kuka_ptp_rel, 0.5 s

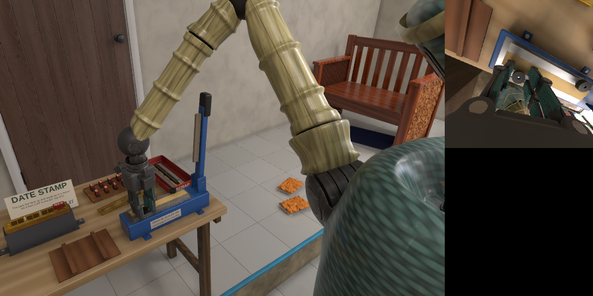R joints 165 39 -20 122 -51 -39 -118, 520 -533 91, -1 0 -100, -79 -61 1, 31. Torso joints 583. Base. Camera 415 259 695, -16 -87 -46, -98 18 0

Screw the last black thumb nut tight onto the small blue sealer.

PTP_REL {A1 -0.13, A2 -0.41, A3 -0.33, A4 0.08, A5 0.79, A6 0.54, A7 1.70}
GRIP(21.2)
